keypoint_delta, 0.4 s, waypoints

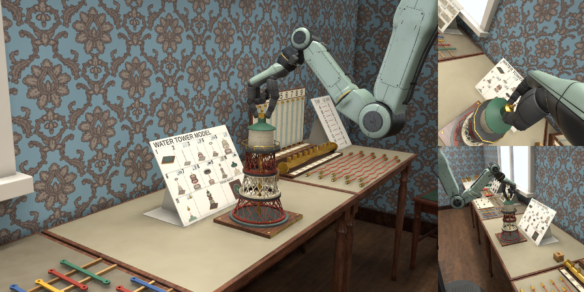R 139 221 1472, 0 100 0, -93 0 37, 9, tips 19 36 149, 21 74 150, 8 54 84, -14 50 75. Base. Camera 1348, 0 22 98, 100 -1 0

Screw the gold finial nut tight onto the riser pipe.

R500500500505499498496499501t492498500i508503500m500500499r500500500 B500500500
